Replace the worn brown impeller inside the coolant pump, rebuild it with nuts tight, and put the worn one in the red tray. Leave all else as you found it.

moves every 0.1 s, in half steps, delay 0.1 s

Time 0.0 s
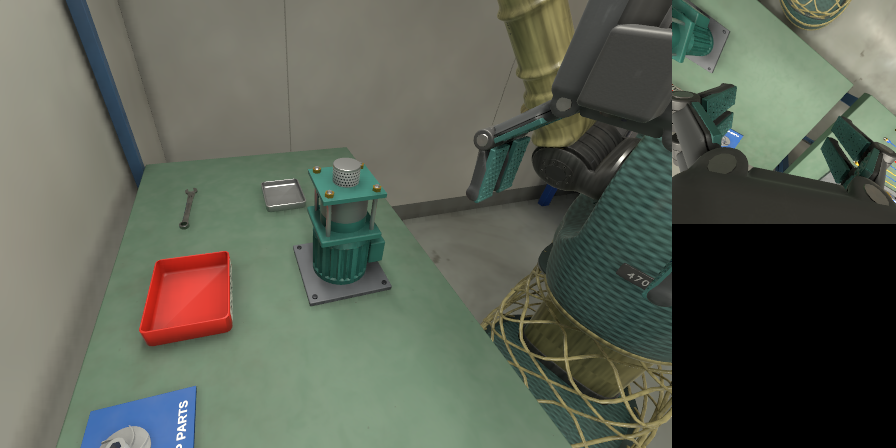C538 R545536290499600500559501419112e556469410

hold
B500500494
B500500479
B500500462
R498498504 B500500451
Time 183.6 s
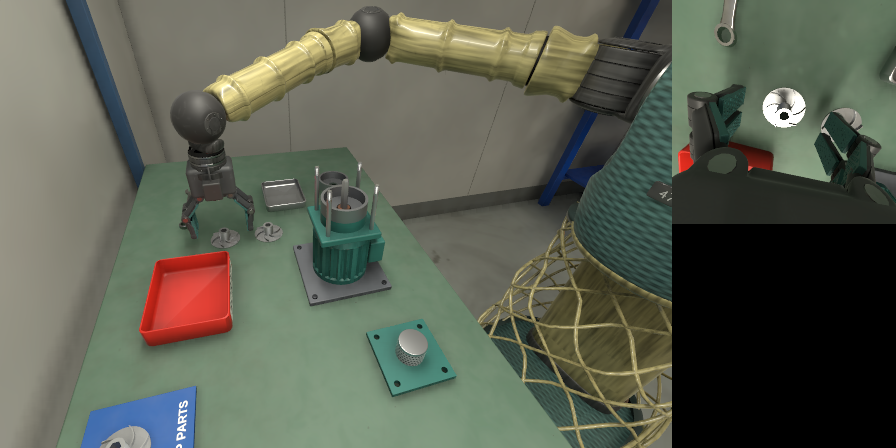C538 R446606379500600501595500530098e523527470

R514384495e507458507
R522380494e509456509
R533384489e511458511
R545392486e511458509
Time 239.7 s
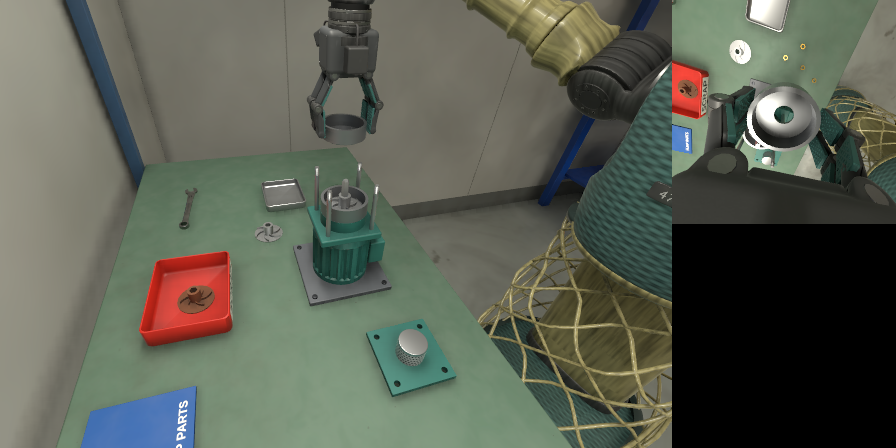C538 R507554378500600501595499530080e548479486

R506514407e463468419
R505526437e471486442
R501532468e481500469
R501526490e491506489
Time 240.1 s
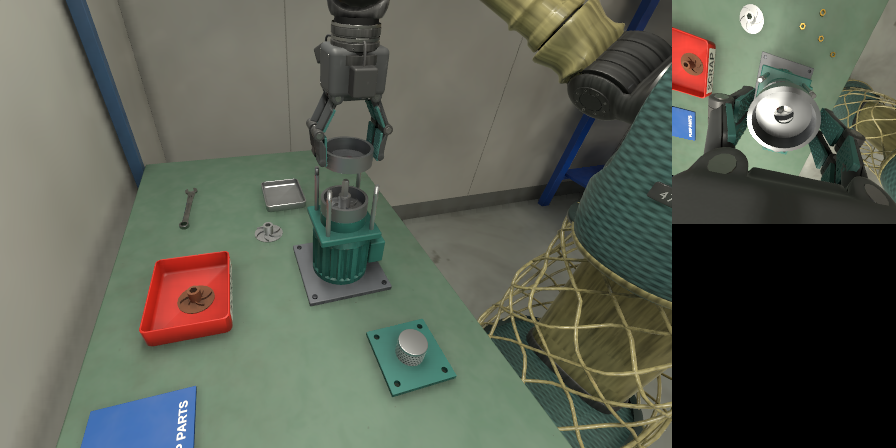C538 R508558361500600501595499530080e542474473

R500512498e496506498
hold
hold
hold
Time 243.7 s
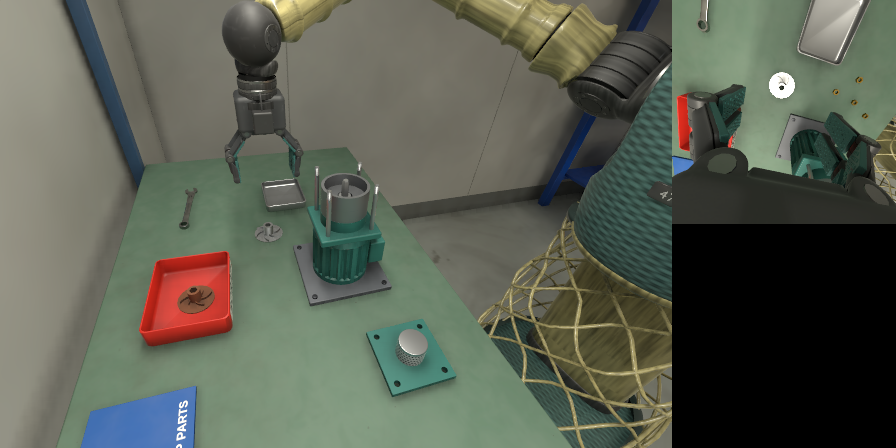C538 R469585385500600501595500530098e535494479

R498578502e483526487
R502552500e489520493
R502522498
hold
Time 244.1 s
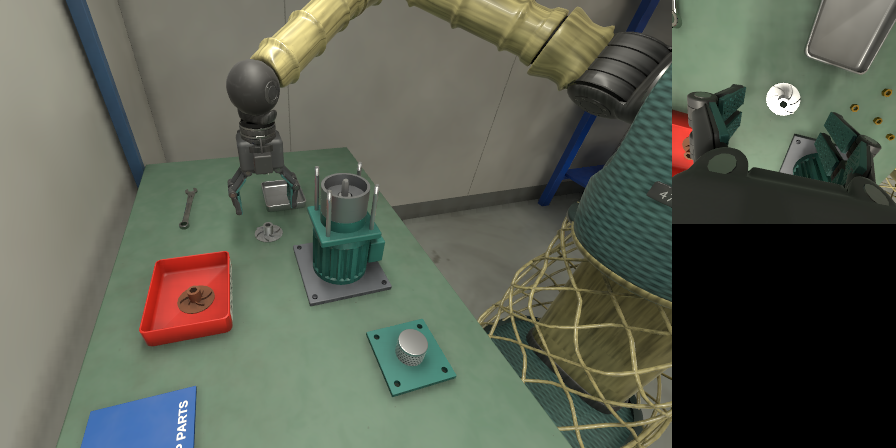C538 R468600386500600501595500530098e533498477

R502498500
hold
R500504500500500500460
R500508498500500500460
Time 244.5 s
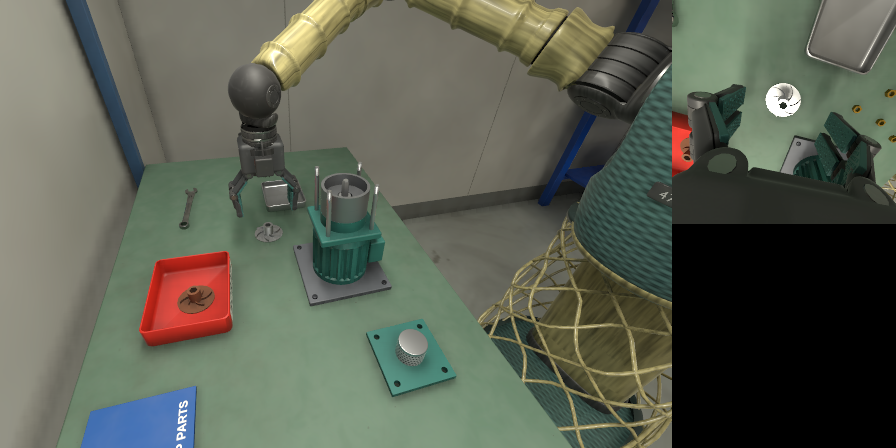C538 R469600386499600501595500530098e533498477

R500512498500500500460
R502514498500500500460
R502516498500500500475
R502516498
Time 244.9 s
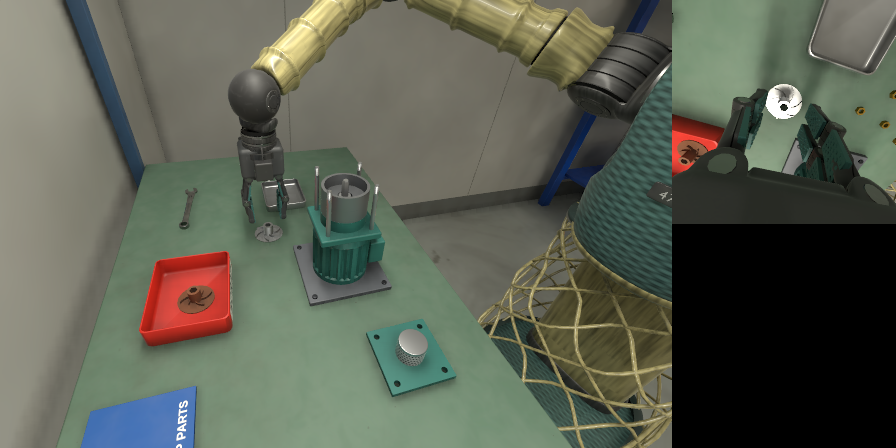C538 R468603386499600501595500530035e532498476

R500514500
R500514500
R502514498
R502514498
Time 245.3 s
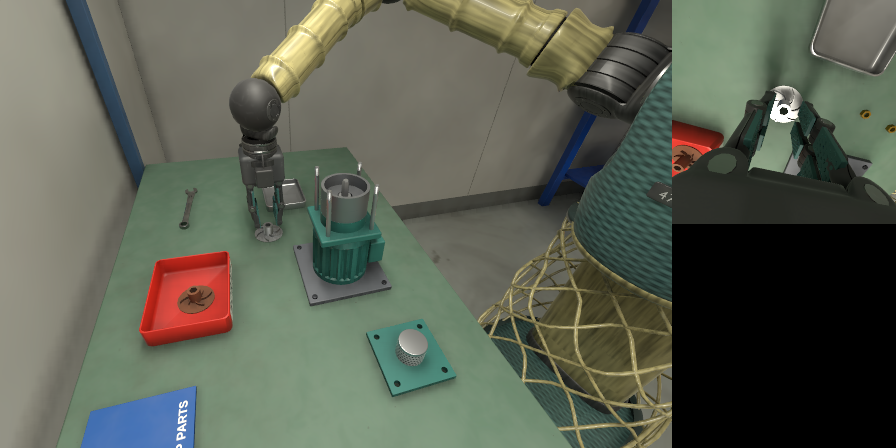C538 R468606386500600501595500530032e532499476

R502514500
R502514500
R500514500
R500514498e496512500
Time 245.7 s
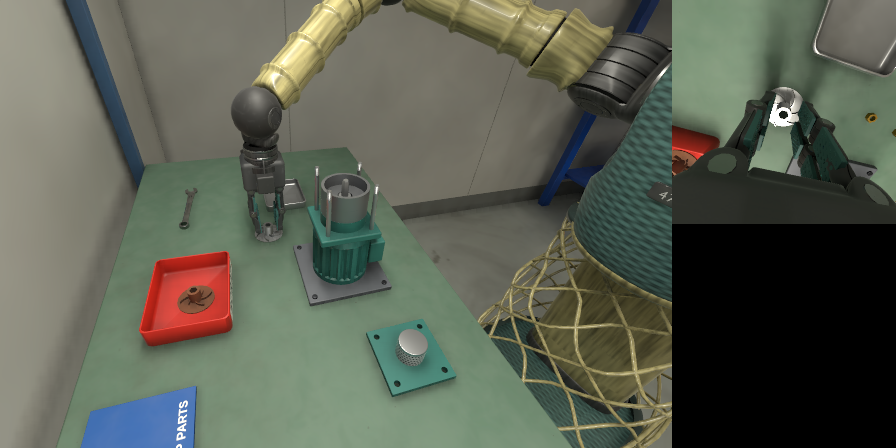C538 R469610386499600501595500530032e531500475

R502512498
hold
hold
hold
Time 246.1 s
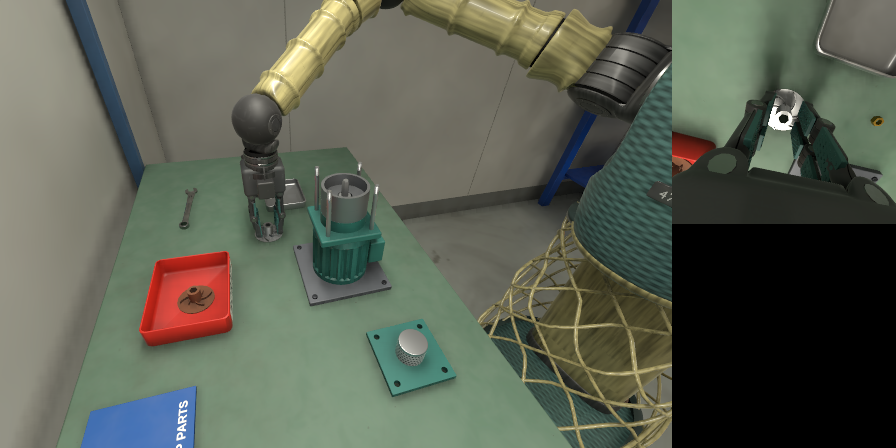C538 R469612386500600501595500530032e530502475

R500498500500500500468
hold
hold
hold
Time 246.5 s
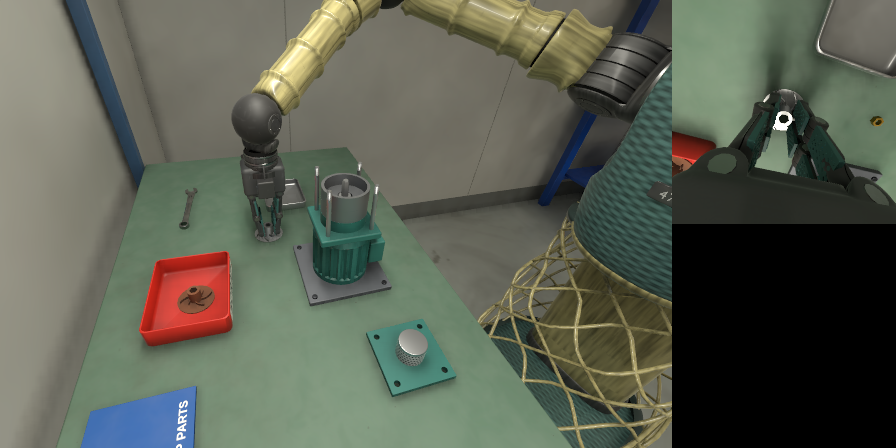C538 R468612386500600501595500530016e530502475

hold
hold
R502484498
R502456498
R502420498
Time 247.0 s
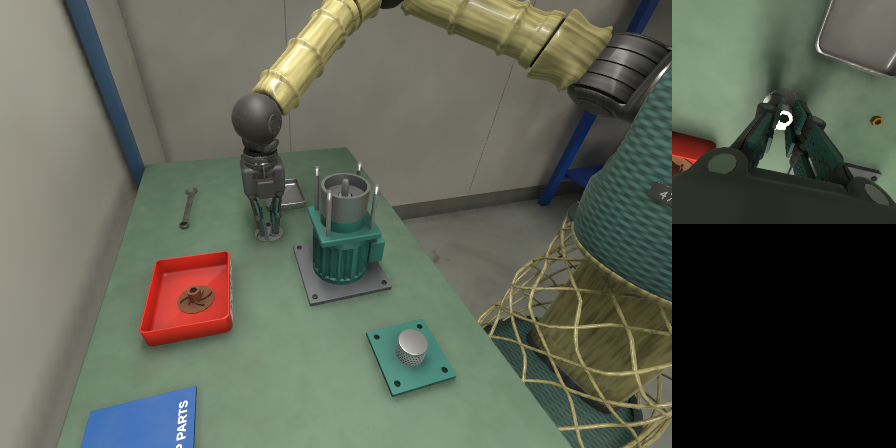C538 R468610386500600501595500530015e531500476

R502392498e521466516
R506376496e523462516
R509370493e525458514
R517370489e523456508
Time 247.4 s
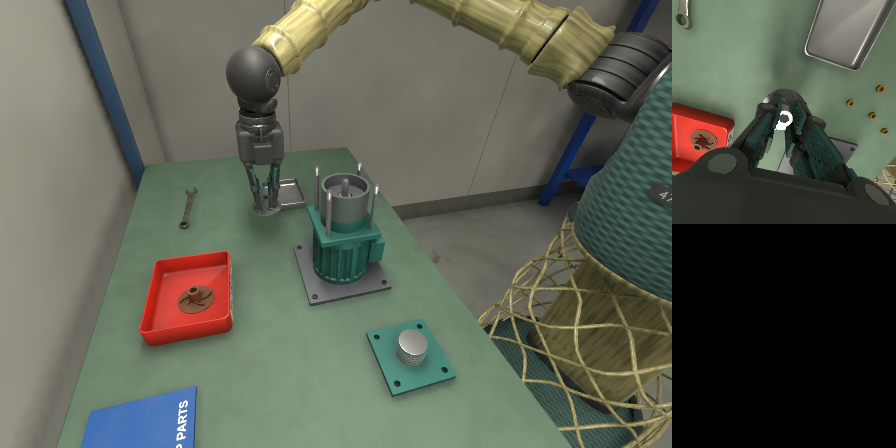C538 R469587385499600500595501530015e537492480

R527372482e522456504
R536382475e520456500
R547400468e518460496
R561422461
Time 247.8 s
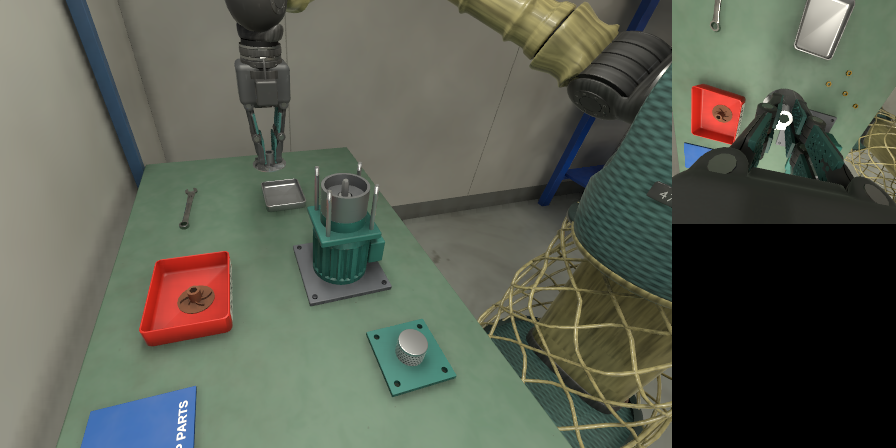C538 R475561381499600500595501530015e541483480

R572448454
R584472447
R595490438e500476480
R595504438e496482476
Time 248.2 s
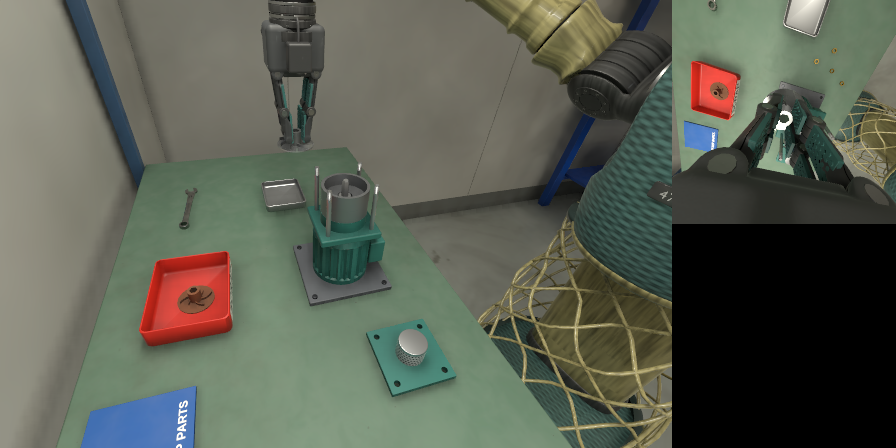C538 R492551371499600501595501530015e543476478

R584514447e496482474
R561522461e494490478
R536530477e491502485
R515530491500502498500
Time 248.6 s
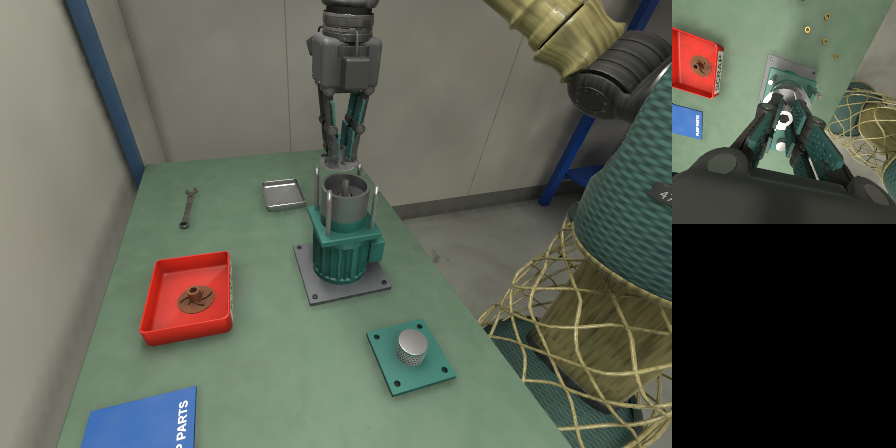C538 R507555361499600501595501530015e542473473

hold
hold
hold
hold
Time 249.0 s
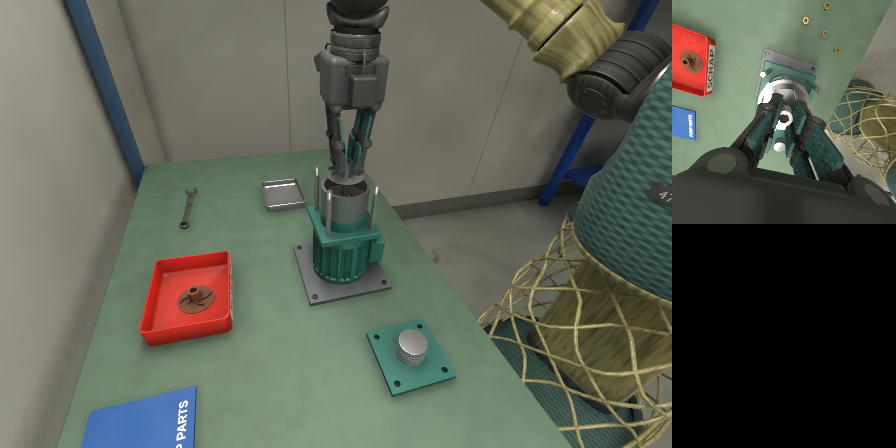C538 R508558361500600501596500529015e542474473

R500502498
R500506498
R502512498
R502516500500498500500
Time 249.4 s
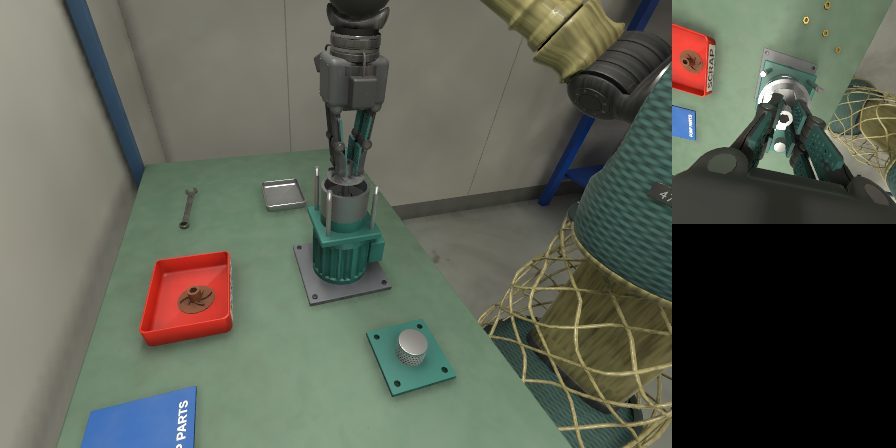C538 R508559360500600501596500529015e541474472

R500516500500488500500
R500512500500482500500
R500508498500486500500
hold
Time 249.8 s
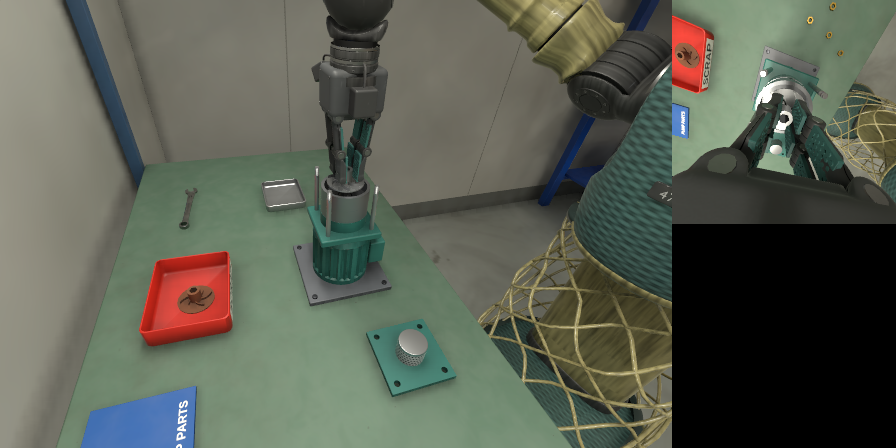C538 R508562360500600501593500538015e540476472

hold
hold
R500512498
R500526498
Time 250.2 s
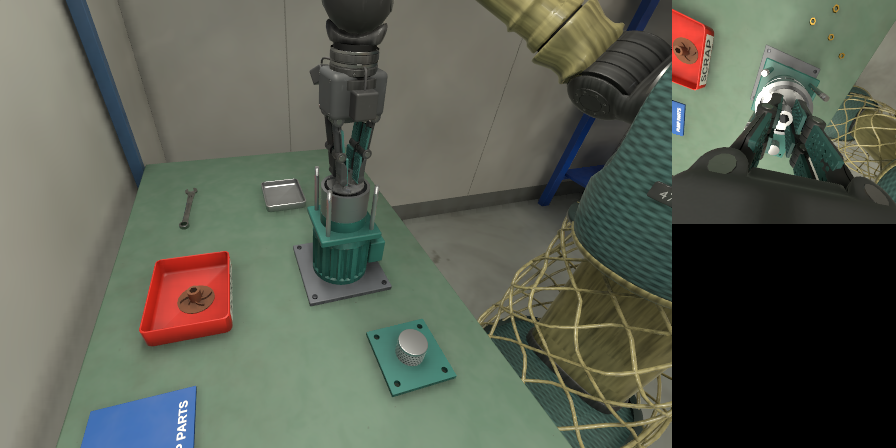C538 R508563360500600501592500539015e540476472

R500530498e492514503
R500522498498502500500
R500514498498510500500
R500504498500518500500
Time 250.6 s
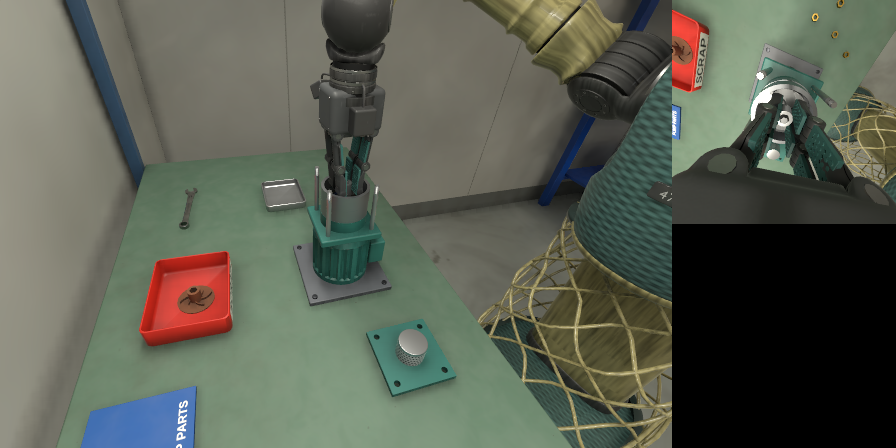C538 R508568361500600500593500536015e539478472

R500504498500514500500
hold
hold
R500504498500500500510
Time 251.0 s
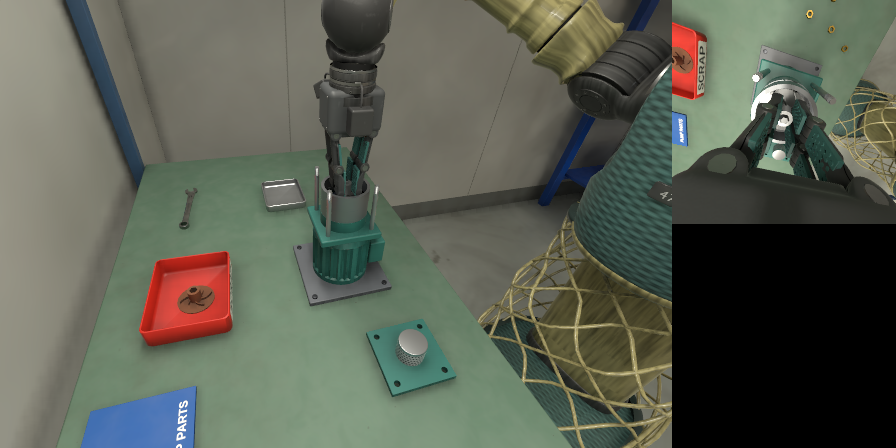C538 R508568360500600500595500530015e539477472

R500504498500500500507
hold
hold
R502494500
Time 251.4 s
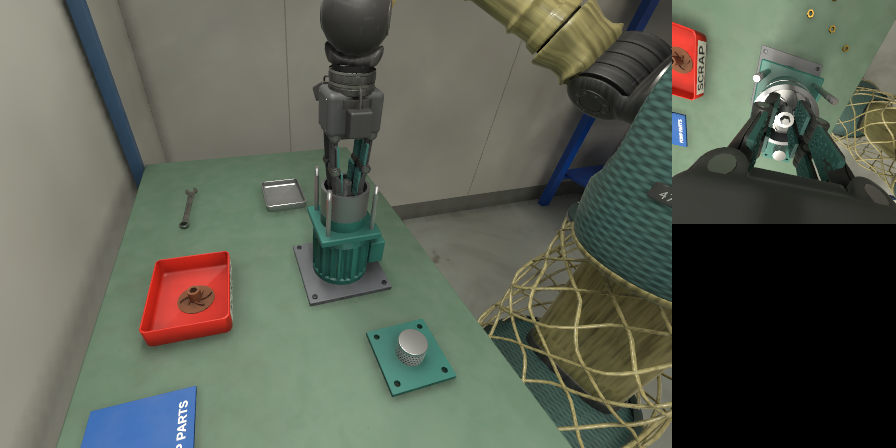C538 R508568360500600500595500530022e539477472

R502474498
R502450498
R503436494e512482503
R511438485e509480493
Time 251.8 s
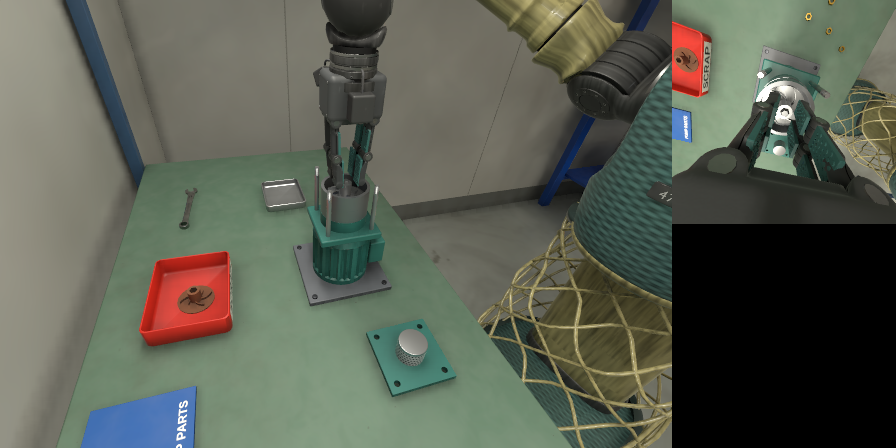C538 R508559360500600500595500530022e541474472

R523458458e499472468
R538476429e489466439
R552496407e483464417
R560508399e482466405
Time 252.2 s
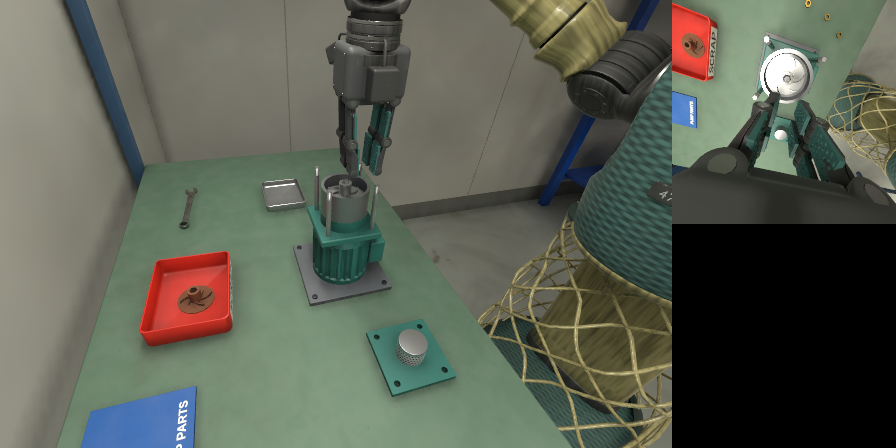C538 R516553346500600501595500530022e540467461

R560522399e479474397
R556532401e477482398
R551548409e477492400
R545564420e478504406
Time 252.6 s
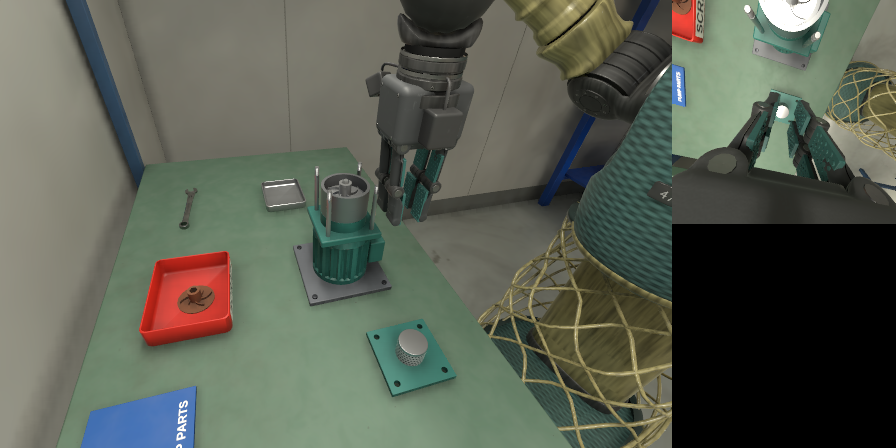C538 R528560326500600501595500530022e535463438

R537580435e475518414
R528590449e474526424
R519596466e475532438
R512594479e476536452
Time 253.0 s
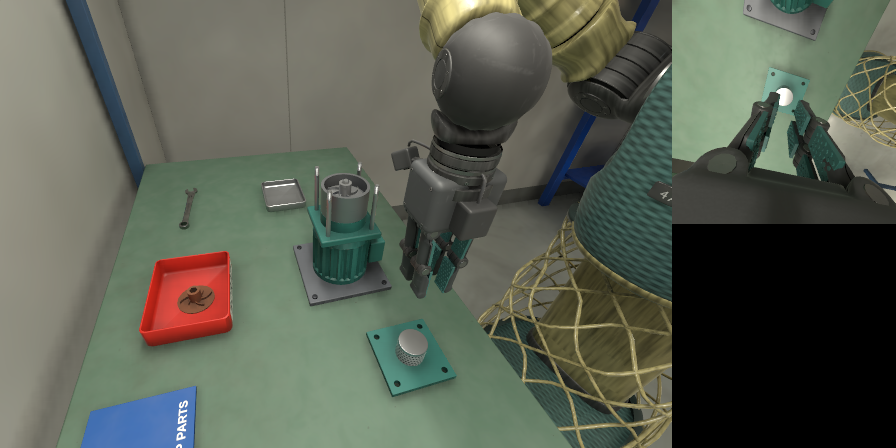C538 R534579314500600501595500530022e530467421

R507582491e479534466
R502562498e484526477
R500532500e493514489
R500510500e498506498
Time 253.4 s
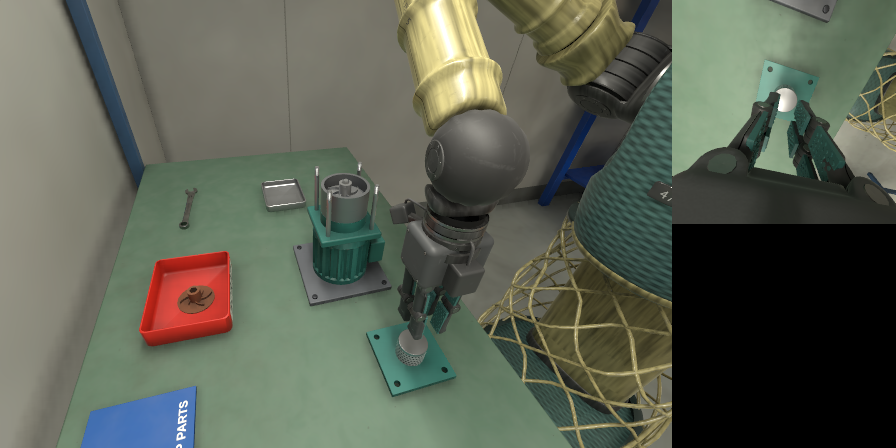C538 R535592313500600501595500530022e527472415

Re500502502
hold
hold
hold
R502512500500500502540
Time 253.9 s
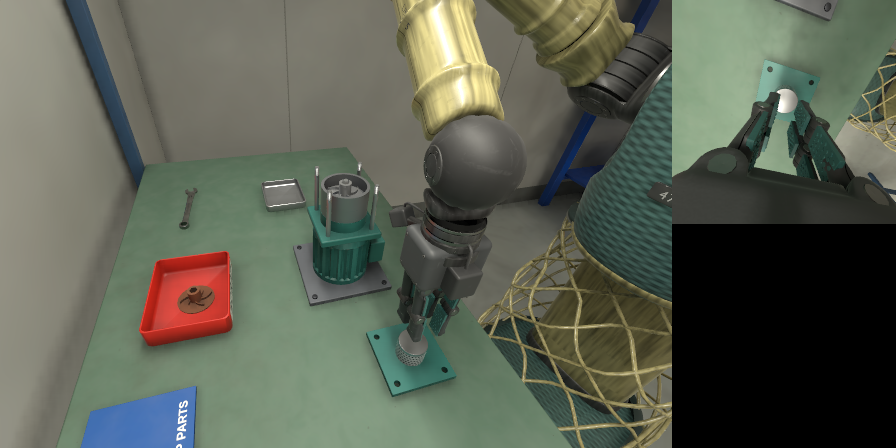C538 R535592313500600500595500530022e527473415

R502524502500500502540
R502528502500500500537
R500526500e491516493
R500526500e491518493
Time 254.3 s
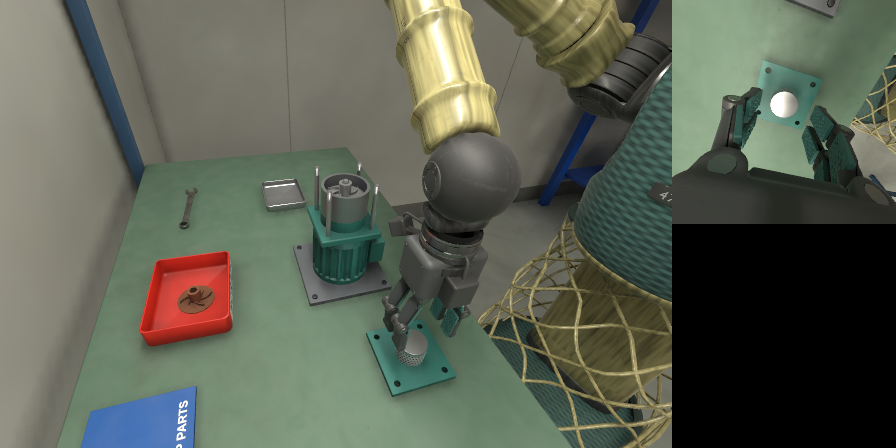C538 R535598313499600500595500530064e526475413

R502528500e491516491
R502528500
R500526500
R500526500
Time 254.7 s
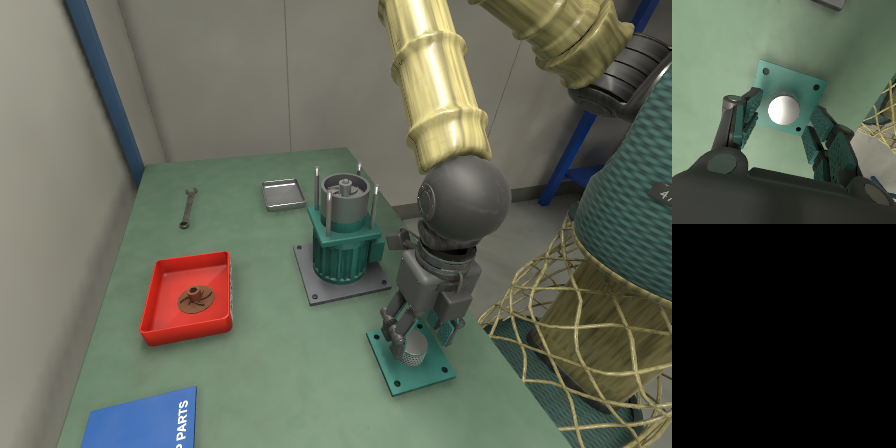C538 R535604313499600500595500530064e524478411

R500526500
R500526500
R500524500
R500514500e496512496
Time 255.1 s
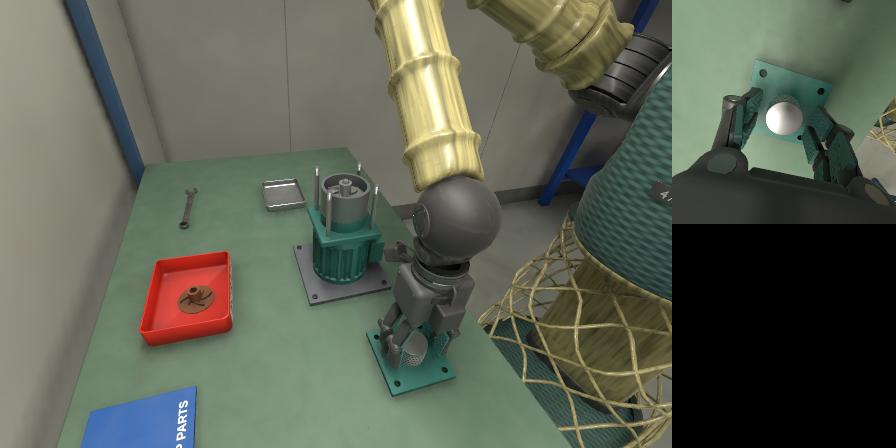C538 R535609313500600500595500530064e523480409

hold
hold
hold
R502500500500500500460
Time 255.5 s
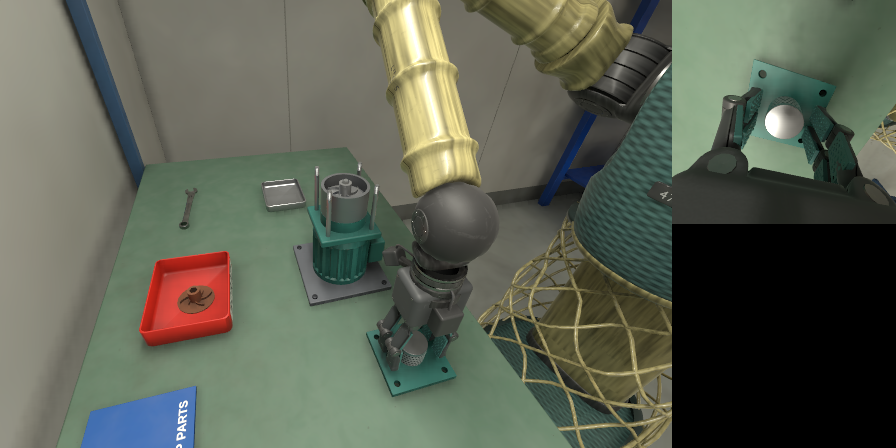C538 R535610313499600500595501530064e523481409

R500500500500500500460
R500500500500500500460
R500500500500500500460
R502496500500500500490
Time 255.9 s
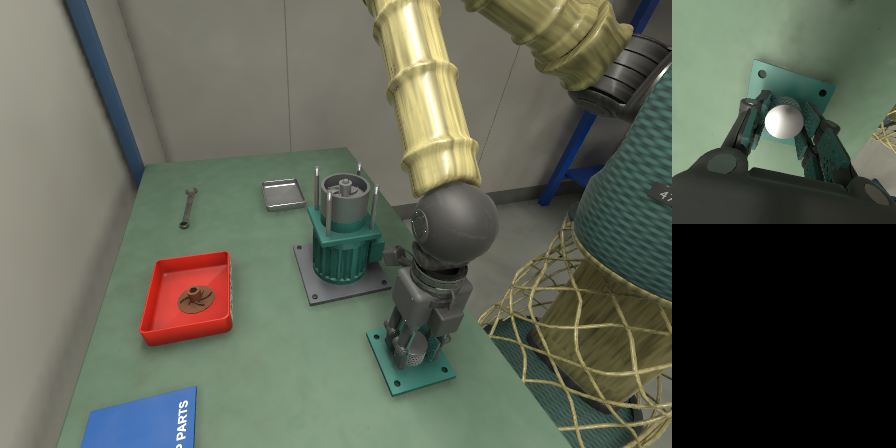C538 R535610313499600500595501530041e523481409

R500474500500500500490
R500444498500500500490e512474521
R500410500e519460535
R500388502e524452542
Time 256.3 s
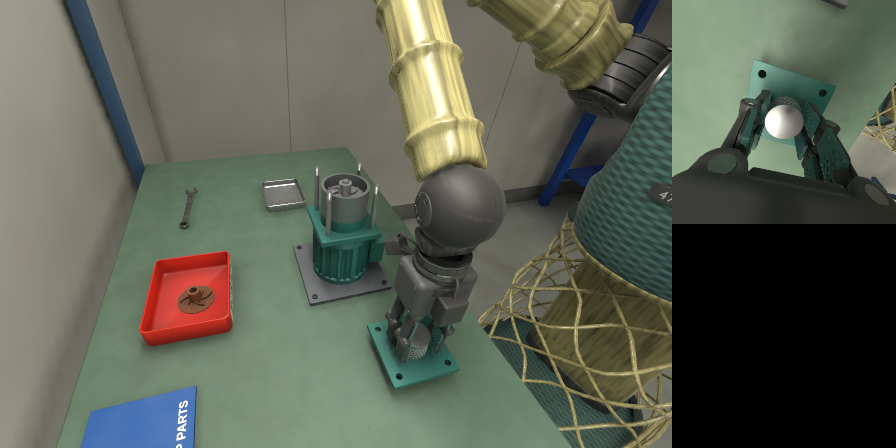C538 R535600313500600500595500530041e525476413

R497378506e528448548
R493376513e531452554
R490378521e531458560
R484382529e531462564
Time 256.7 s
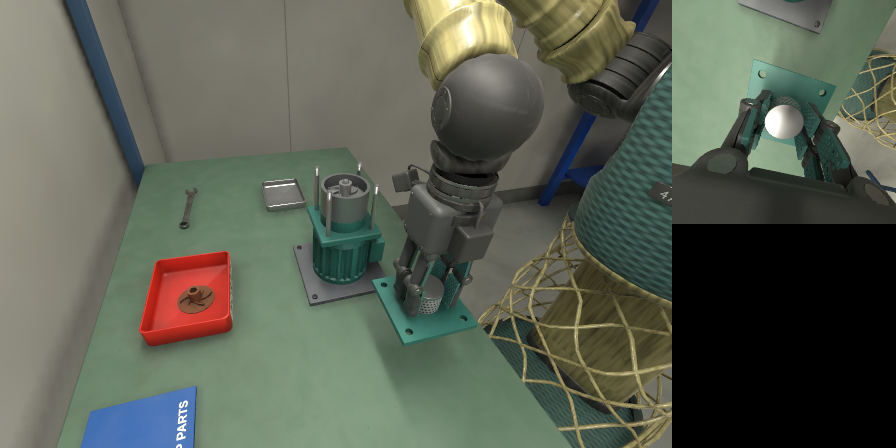C538 R534574316499600500595501530041e531466425

R477392540e530470568
R470400551e528478574
R463416563e525490580
R458432576e523500586
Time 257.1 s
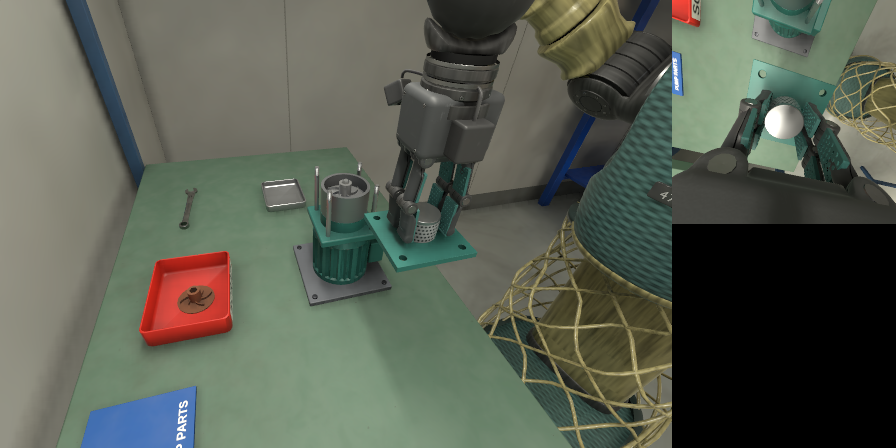C538 R528553326499600500595500530041e537461442

R453454586e520512591
R448470593e518522593
R444488599e518532591
R444502599e517536587
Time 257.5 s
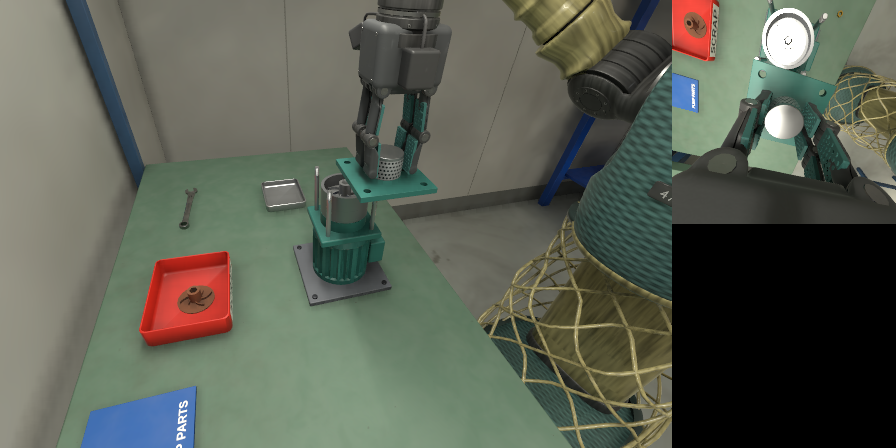C538 R517547346500600500595500530041e541465462

R453520584e510538569
R465534563e504534550
R481540536e498526526
R493534515e497516508
